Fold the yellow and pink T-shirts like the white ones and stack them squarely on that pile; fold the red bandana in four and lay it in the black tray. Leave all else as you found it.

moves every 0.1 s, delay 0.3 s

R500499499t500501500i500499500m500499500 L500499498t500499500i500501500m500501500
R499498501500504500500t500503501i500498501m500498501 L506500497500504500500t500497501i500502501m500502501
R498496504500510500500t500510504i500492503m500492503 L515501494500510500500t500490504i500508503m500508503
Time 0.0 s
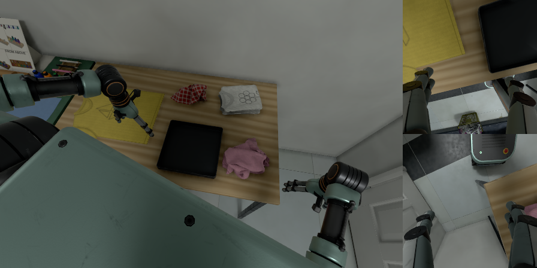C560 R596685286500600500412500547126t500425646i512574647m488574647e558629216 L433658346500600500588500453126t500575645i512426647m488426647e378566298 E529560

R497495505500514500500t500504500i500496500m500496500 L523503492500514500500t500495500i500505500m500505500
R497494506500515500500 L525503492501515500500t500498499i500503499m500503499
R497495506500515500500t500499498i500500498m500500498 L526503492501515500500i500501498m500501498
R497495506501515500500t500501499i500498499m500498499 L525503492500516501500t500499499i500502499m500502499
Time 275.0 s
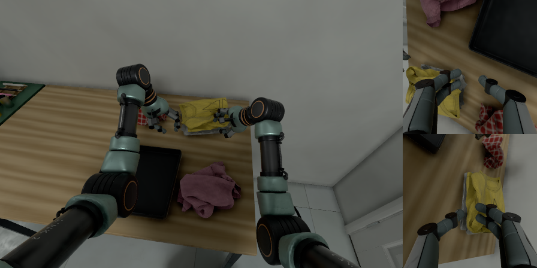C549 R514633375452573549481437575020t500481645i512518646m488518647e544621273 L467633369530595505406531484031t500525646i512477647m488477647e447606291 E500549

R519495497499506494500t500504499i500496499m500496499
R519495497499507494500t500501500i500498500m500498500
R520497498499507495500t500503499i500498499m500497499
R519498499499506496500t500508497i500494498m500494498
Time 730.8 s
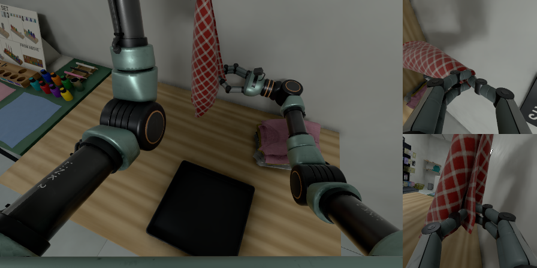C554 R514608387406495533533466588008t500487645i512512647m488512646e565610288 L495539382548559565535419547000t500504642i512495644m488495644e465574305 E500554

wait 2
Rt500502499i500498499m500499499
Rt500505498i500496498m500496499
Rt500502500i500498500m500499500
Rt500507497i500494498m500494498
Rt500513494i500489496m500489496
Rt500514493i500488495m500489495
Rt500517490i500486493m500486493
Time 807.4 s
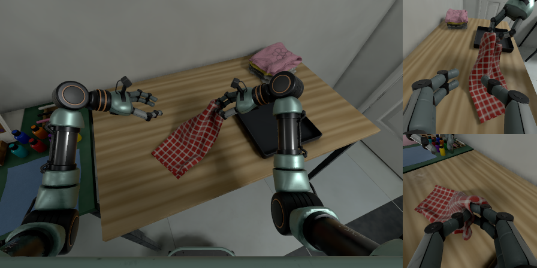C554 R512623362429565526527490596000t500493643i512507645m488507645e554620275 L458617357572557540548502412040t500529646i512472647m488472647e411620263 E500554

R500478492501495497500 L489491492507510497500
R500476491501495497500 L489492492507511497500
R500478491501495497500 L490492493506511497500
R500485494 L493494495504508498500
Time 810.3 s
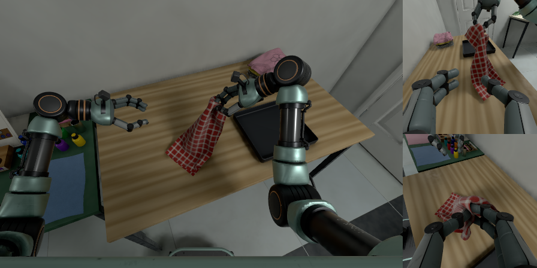C554 R512615356430569519513486598000t500493643i512507645m488507645e553618279 L449620351586542529524516404040t500529646i512472647m488472647e398617257 E500554

Re500484492 Le507484498
Re500483493 Le507483499
Re500483493 Le507483499
Re500482493 Le508483499
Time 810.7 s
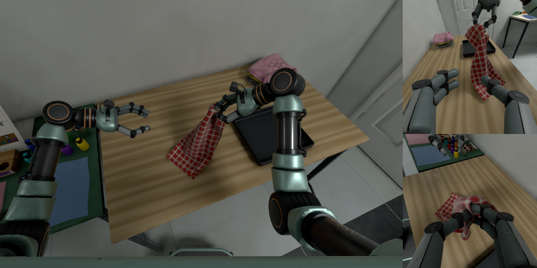C554 R512623356430569519513486598000t500493643i512507645m488507645e553621275 L449628351586542529524516404040t500529646i512472647m488472647e401619256 E500554

Re500482494 Le508482500
Re500482494 Le507482500
Re500481495 Le507482501
Re500481495 Le507481501
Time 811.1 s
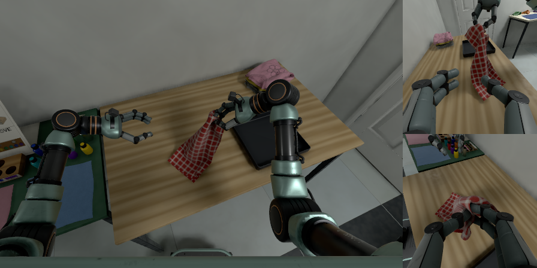C554 R512632356430569519513486598000t500493643i512507645m488507645e553623271 L449637351586542529524516404040t500529646i512472647m488472647e403621255 E500554

Re500481496 Le507481502
Re500480496 Le507481502
Re500480496 Le507481503
Re500480497 Le507481503
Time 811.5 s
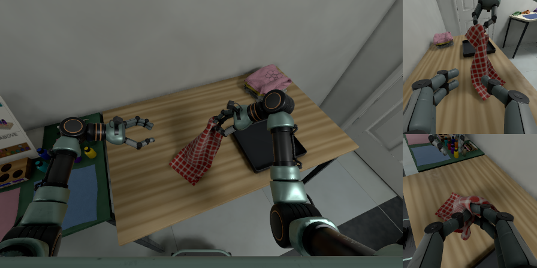C554 R512641356430569519513486598000t500493643i512507645m488507645e554625269 L449646351586542529524516404040t500529646i512472647m488472647e406622254 E500554

R501498499e500480498 Le507480504
Re500480498 L501498499e507480505
Re500483499 Le506483504
Re500487499 Le504487504
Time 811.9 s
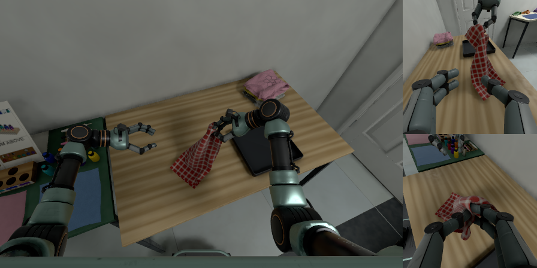C554 R512650356430569519513486598000t500493643i512507645m488507645e554626267 L449655351586542529524516404040t500529646i512472647m488472647e409623255 E500554

Re500490500 Le503490503
Re500491501 L500498499e503491503
Le502493503
hold
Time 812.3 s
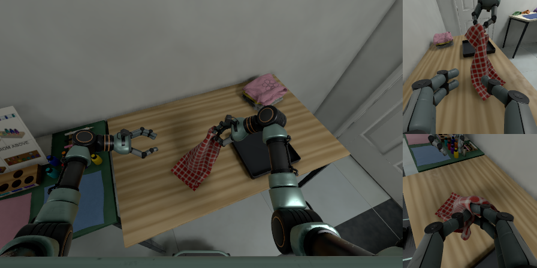C554 R512657356430569519513486598000t500493643i512507645m488507645e554625265 L449662351586542529524516404040t500529646i512472647m488472647e411623256 E500554

hold
hold
hold
R499497498501495498500 L504497499500502501500
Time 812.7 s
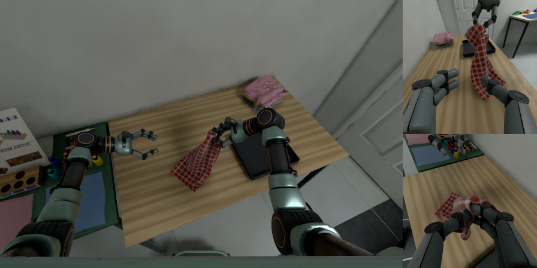C554 R512659356430569519513486598000t500493643i512507645m488507645e554625265 L449664351586542529524516404040t500529646i512472647m488472647e411623257 E500554

R499496497502491497500 L507496500500505503500
R498495498502489498500 L509495502500506504500
R499495498502488498500 L509495502499506504500
R499496498502488498500 L509496501499506504500
R499496497503488498500 L509495501499506504500t500501500i500499500
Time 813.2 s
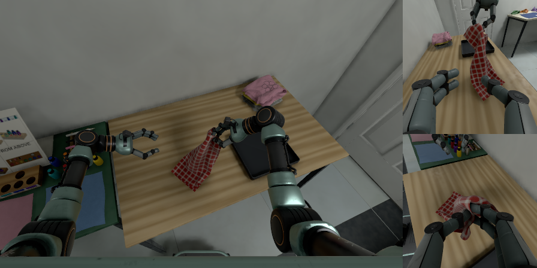C554 R511659356431570516507485599000t500493643i512507645m488507645e554624267 L450664351586544526521516404040t500529646i512472647m488472647e412623258 E500554

R498496496503488498500 L509496500499506504500
R498495497502488498500 L509495500500506504500
R499496497502488499500 L510496500500506504500
R499496498502488499500 L509495501499506504500
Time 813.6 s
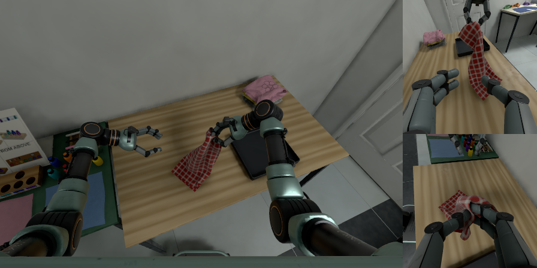C554 R511658354431572506489482598000t500493643i512507645m488507645e553622271 L454662352585549518512516402040t500529646i512472647m488472647e415622262 E500554

R499497497502489499500 L509496501499506504500
R498496497502488500500 L509495501499506504500m500499500
R498496497502488500500 L509496500499506504500
R498495497502488500500 L509495501499506504500
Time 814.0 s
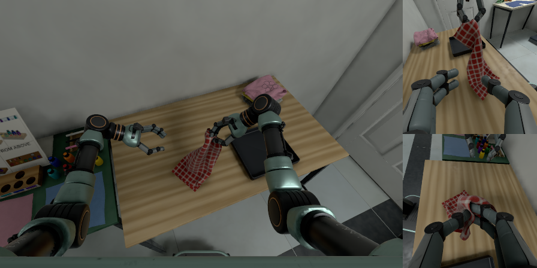C554 R510657354432573496472479594000t500493643i512507645m488507645e552619276 L457661352584554510502515401041t500530646i512472647m488472647e419621267 E500554

R498496497502488500500 L510496501499506504500
R499496497502488501500 L509495501499506504500t500501500i500499500
R499496497502488501500 L509496500498507504500
R499496497502488501500 L509496501498507504500
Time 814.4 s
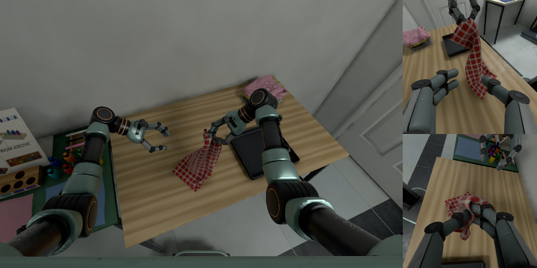C554 R509656353434574487457476587000t500493643i512507645m488507645e551616280 L461660353581559502493514401041t500530646i512472647m488471647e422619272 E500554

R498496498502488501500 L510496501499506504500
R498496497501488502500 L509496501499506505500
R498496497501488502500 L508496501499506505500
R498496496501487502500 L509495500499507505500m500499500
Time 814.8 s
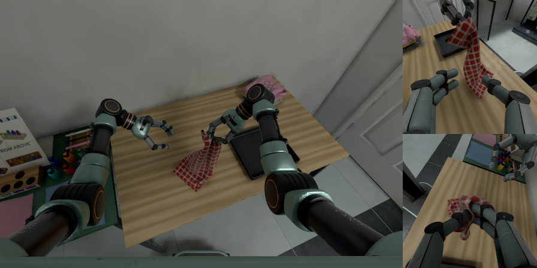C554 R508655352436574479444474579000t500493643i512507645m488507645e550613285 L464659353578562494484511402042t500530646i512471647m488471647e426616278 E500554

R498496497502488502500 L509496500498507505500
R498496497502488503500 L510495501498507505500
R499497497501488503500 L509496501499506505500
R499496497501488503500 L510496500499506505500
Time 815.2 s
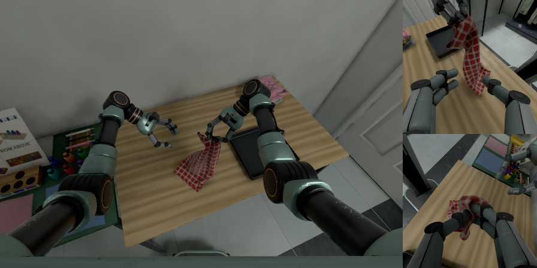C554 R507653351439572468430470565000t500493643i512507645m488507645e549608290 L468658354572568486474508404042t500531646i512471647m488471647e431613283 E500554

R498496497501488503500 L509496500498506505500
R498496496501489503500 L509496500498506504500
R499497497501493502500 L505497500500504503500
hold
